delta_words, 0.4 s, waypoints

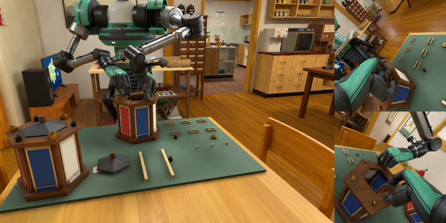R -192 256 952, 18 97 -19, 66 -26 -70, 15, tips 15 32 123, 24 62 125, 6 62 125, -10 40 66, -21 39 60. L -77 269 903, -1 100 0, -27 0 -96, 11, tips 21 -28 107, 18 -63 108, 6 -44 63, -10 -41 57, -21 -41 52. Base. Camera 468, 0 34 94, 100 0 0

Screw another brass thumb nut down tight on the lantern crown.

R left 1 down 11 near 1 tipaway 0 open 13t499487502i500500500m500500500r500500500l499500500 L down 3 cw 22 close 11t497484491i504516491m500499500r500498498l500499499 B500500500
